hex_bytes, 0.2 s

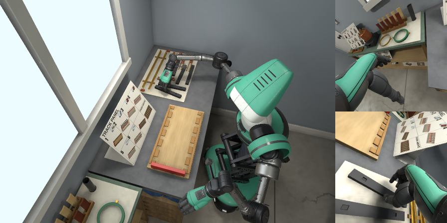R -5 1186 1112, -1 100 0, -49 0 -87, 21, tips 15 22 124, 15 72 125, 6 44 74, -10 40 66, -22 39 60. L 110 1020 278, -1 100 1, 95 1 30, 96, tips 15 12 123, 21 -106 124, 4 -106 125, -13 -107 122, -28 -104 102. Base. Camera 2046, 0 80 60, 100 0 0

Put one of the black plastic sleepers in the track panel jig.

8117DE8C08047FF7E2C81800800800800800800800800800800800800800800800800800800800800800000800800800800800800800800800800800800800800800800800800
